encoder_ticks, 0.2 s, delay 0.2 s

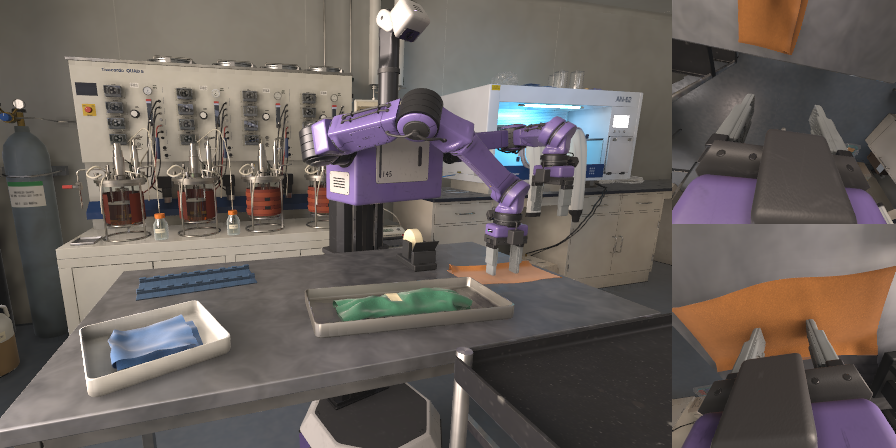R joints 106 -17 56 82 -47 -65 121, 378 143 15, 0 0 -100, -30 -95 0, 60. L joints 151 84 33 130 -49 -109 -27, 381 328 162, 0 0 -100, -97 25 0, 80. Torso joints 778. Base. Camera 952 -720 330, -84 50 -20, 51 86 0
3257,1853,2682,2980,1515,1305,3428,60,3764,3004,2421,3524,1488,812,1745,80,778,0,0,2048

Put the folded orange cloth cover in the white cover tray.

3249,1849,2675,2973,1511,1311,3425,53,3763,3002,2421,3522,1488,815,1742,80,778,0,0,2048
